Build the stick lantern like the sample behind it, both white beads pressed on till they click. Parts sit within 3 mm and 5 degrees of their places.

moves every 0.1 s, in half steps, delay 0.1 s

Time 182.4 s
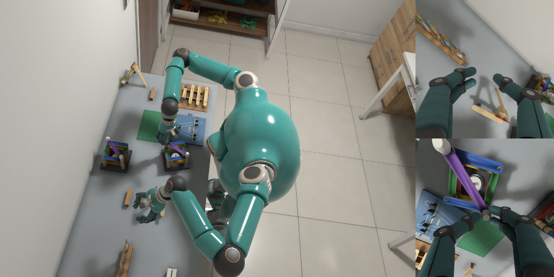C554 R498826471500600500415500447013t500485645i512514646m488515647e507765546 L477805373446584492452477585029t500524645i512477646m488477646e550748315

Rt500504501i500495500
Rt500499500i500499500m500499500
Rt500502499i500497499m500496499
Rt500506497i500495498m500493498
Rt500508497i500494497
Rt500506498i500495498m500495499
Rt500505498m500496499
Ri500496499
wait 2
R500498500
hold
R500496500
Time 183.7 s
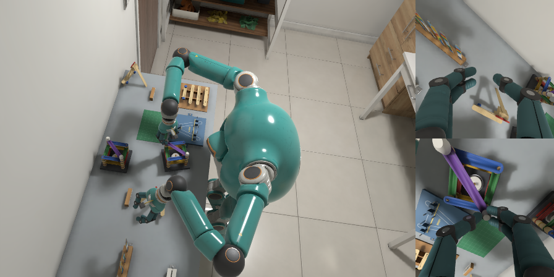C554 R498826471500600500415500447009t500487645i512511647m488514647e507765546 L477805373446584492452477585029t500524645i512477646m488477646e549748315

hold
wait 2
Rm500495499
hold
hold
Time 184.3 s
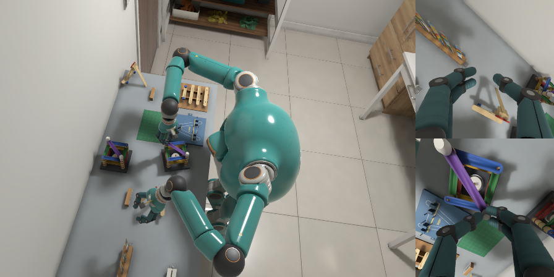C554 R498825471500600500415500447010t500486645i512511646m488515647e507765546 L477805373446584492452477585029t500524645i512477646m488477646e550748315

Rt500502499i500499499m500498499
Rt500501500i500501500m500500499
Rt500498500i500502500m500502500
Rt500497500i500503500m500503500
R500500500t500497500i500503500m500503500
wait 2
Rm500499500
Ri500503500m500499500
R500502500t500499501
R500504500t500498501i500502501
R500506500
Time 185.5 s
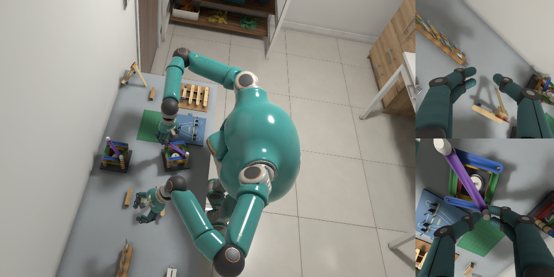C554 R498826471500600500415500447016t500484645i512516646m488516647e507765546 L477805373446584492452477585029t500524645i512477646m488477646e549748315

hold
R500504500
hold
hold
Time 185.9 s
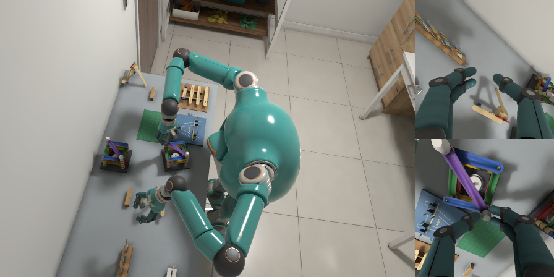C554 R498827471500600500415500447016t500483646i512516647m488516647e507765546 L477805373446584492452477585029t500524645i512477646m488477646e550748315

hold
Rt500505500i500494500m500495500
hold
Rt500505500i500494500m500498500
Rt500501499i500498499m500498499
Rt500507497i500495497m500494497
Rt500512495i500491496m500489496
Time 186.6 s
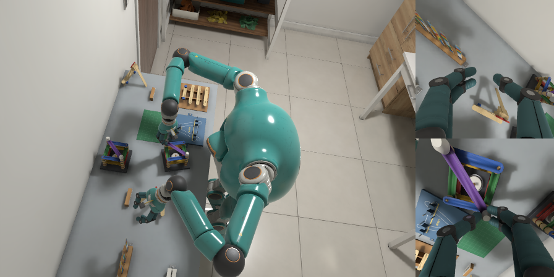C554 R498827471500600500415500447008t500488645i512511646m488513646e507765546 L477805373446584492452477585029t500524645i512477646m488477646e550748315

Rt500511496i500492497m500491497
Rm500491497
hold
hold
R500498500
R500496500
hold
R500496500t500510495m500490496
Rt500512495i500492497m500489496
Rt500513493i500491496m500488495
Rt500514493i500490496m500487495
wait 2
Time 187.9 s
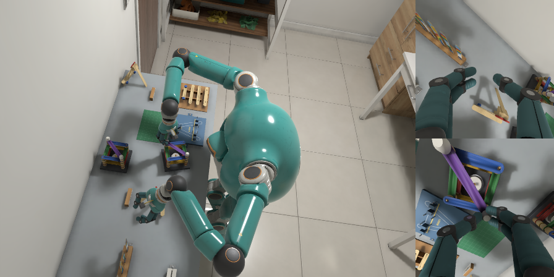C554 R498826471500600500415500447008t500487645i512510646m488514647e507765546 L477805373446584492452477585029t500524645i512477646m488477646e550748315

Rt500507497i500495498m500493498
R500498500t500501500i500501500m500501500
Rt500499500i500502500m500502500
R500496500t500498500i500503500m500503500
Rt500497500i500504500m500503500
R500494500t500492500i500509500m500507500
R500484500t500484500i500517500m500514500
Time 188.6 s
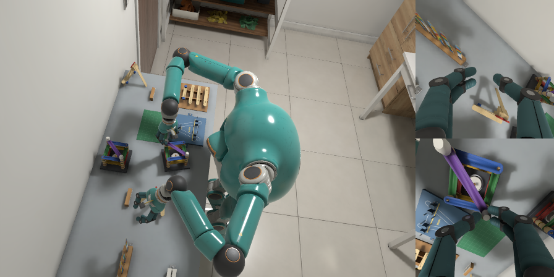C554 R498825471500600500415500447017t500483646i512516647m488519647e507765546 L477805373446584492452477585029t500524645i512477646m488477646e550748315

R500468503t500483500i500517500m500514500
R494452516 L500500500
R487444534498500501500i500506500m500505499
R474450567498502511500
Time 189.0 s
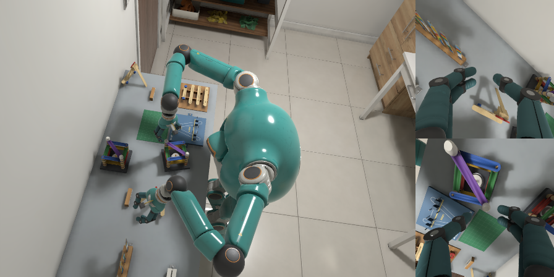C554 R497816474499600499415499447049t500466646i512532647m488532647e509760549 L477805373446584492452477585029t500524645i512477646m488477646e549748315

R463462597498502526500
R459474612503504542500e583466594
R458478615507504556500e594468588
R459480612511504558500e598476580
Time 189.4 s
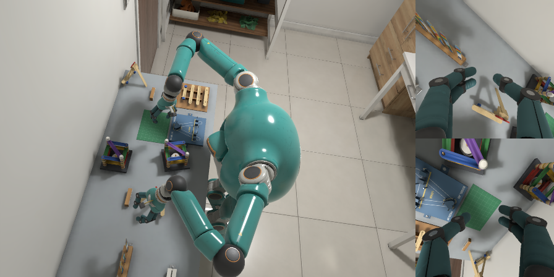C554 R487809497470596501418475449050t500466646i512532647m488533646e525753568 L477805373446584492452477585029t500524645i512477646m488477646e550748315

R458482610512504552500e599480568
R459482602510504535500
R466484587504504517500
R473488563
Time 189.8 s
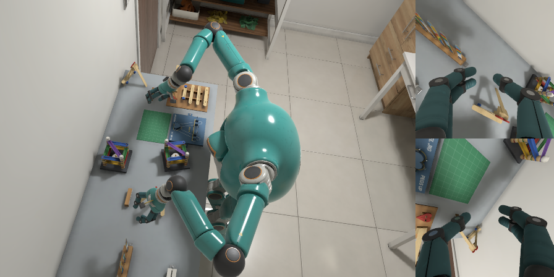C554 R478806518446584507425456450050t500466646i512533647m488533646e544748580 L477805373446584492452477585029t500524645i512477646m488477646e550748315

R483492539
R493496517
hold
R500500500
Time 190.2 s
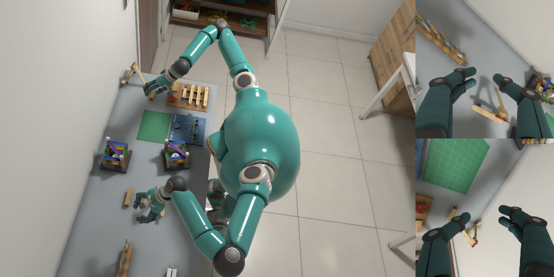C554 R476805523446584507425456450050t500466646i512533647m488533646e548747581 L477805373446584492452477585029t500524645i512477646m488477646e550748315

hold
hold
hold
hold
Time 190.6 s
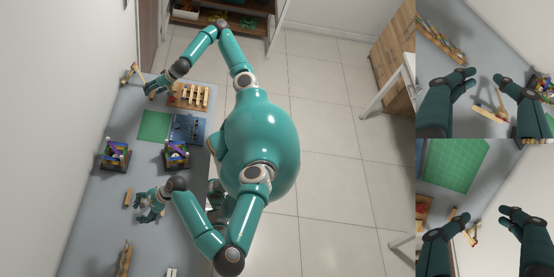C554 R476805523446584507425456450050t500466646i512533647m488533646e548747581 L477805373446584492452477585029t500524645i512477646m488477646e549748315

hold
hold
hold
hold
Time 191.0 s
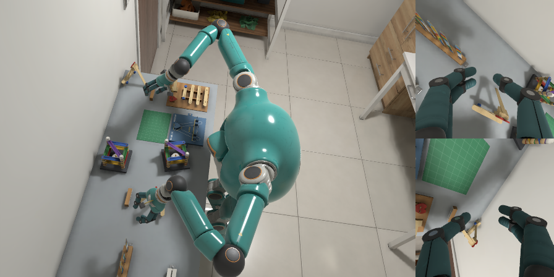C554 R476805523446584507425456450050t500466646i512533647m488533646e548747581 L477805373446584492452477585029t500524645i512477646m488477646e549748315

done
